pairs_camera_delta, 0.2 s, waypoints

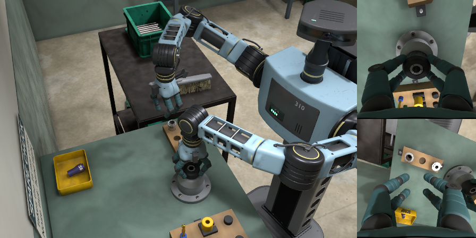R -40 -35 1257, 1 72 70, 65 53 -55, 27, tips 19 -21 131, 19 22 131, -19 22 131, -19 -22 131. L 40 161 1168, 0 72 70, 98 -13 14, 37, tips 19 27 130, 19 -27 131, -19 -26 130, -19 26 130. Base. Camera 1025, 0 -72 -70

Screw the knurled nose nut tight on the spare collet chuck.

R: position x=+0 y=+0 z=+0 thumb thumb_x=+0 thumb_y=+0 thumb_z=+0 index index_x=+0 index_y=+0 index_z=+0 middle middle_x=+0 middle_y=+0 middle_z=+0 ring ring_x=+0 ring_y=+0 ring_z=+0 | L: position x=-1 y=+1 z=+0 rotation rx=+0.1 ry=+24.4 rz=+23.7 grip=-15 thumb thumb_x=+0 thumb_y=-25 thumb_z=-9 index index_x=+0 index_y=+38 index_z=-18 middle middle_x=+0 middle_y=+36 middle_z=-17 ring ring_x=+0 ring_y=-36 ring_z=-17 | base forward=+0 left=+0 turn_left=+0.0
